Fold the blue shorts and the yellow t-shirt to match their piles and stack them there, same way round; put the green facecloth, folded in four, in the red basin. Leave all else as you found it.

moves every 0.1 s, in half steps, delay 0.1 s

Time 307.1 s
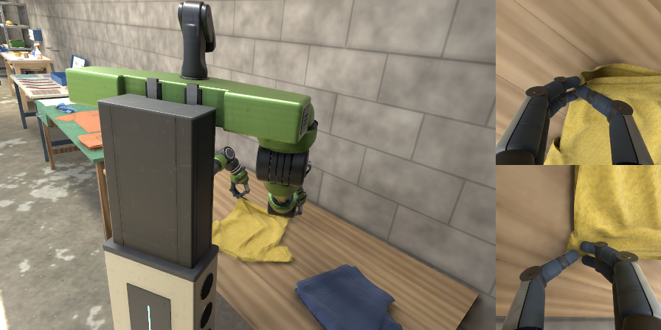C523 R565707585479597514404477515000t500496638i512508642m488508642e540639496 L504692603508597522594500466000t500505641i512494644m488495644e445650519

Rt500481509i500513506m500513506
hold
hold
hold
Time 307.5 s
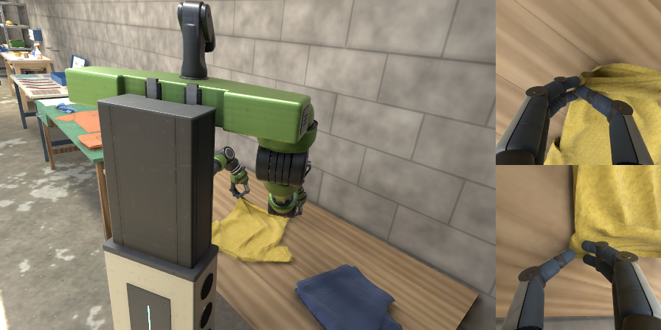C523 R565706585478597514404476516015t500484644i512515646m488516646e540639496 L504692603508597522594500466000t500505641i512494644m488495644e445650519

hold
hold
L496498501
L493500507502500498500
L485500516
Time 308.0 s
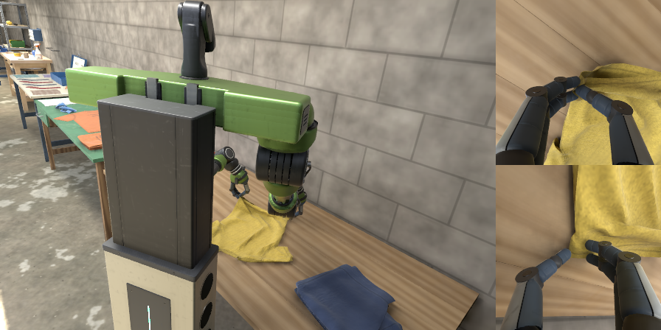C523 R565706585478597514404476516021t500480645i512518647m488519647e540639496 L504692603508597522594500466000t500505641i512494644m488495644e445650519

L482502522504500499500
Rt500499500 L480504525504500499500
L482508524
L484512522502500498500
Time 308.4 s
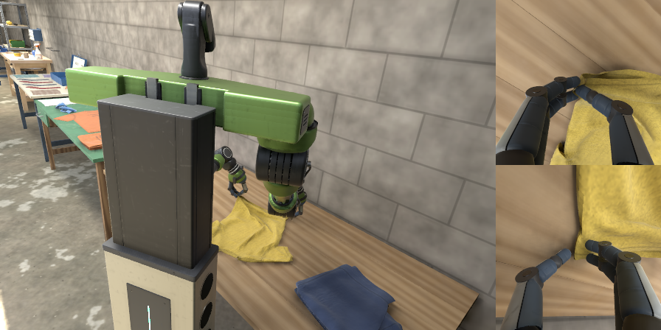C523 R565706585478597514404476516021t500480645i512518647m488519647e540639496 L501692606509597523594499466000t500505641i512494644m488495644e444650520

L489516521
L493520519500500500500
Rt500499501 L496526516
L498532516498500502500
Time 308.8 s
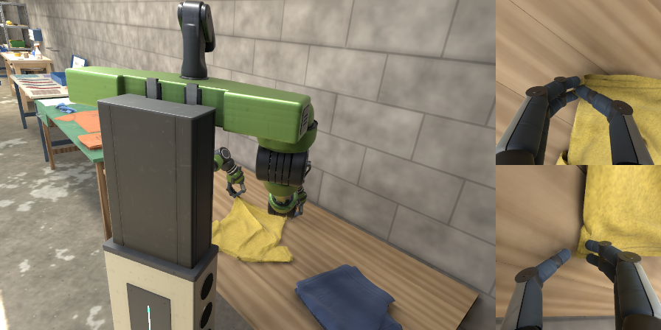C523 R565706585478597514404476516021t500480645i512518647m488519647e540639496 L500695610509597524594499466000t500505641i512494644m488495644e444649522

L500536514496500501500
L502540512
L504540511496500501500
L505536509496500501500
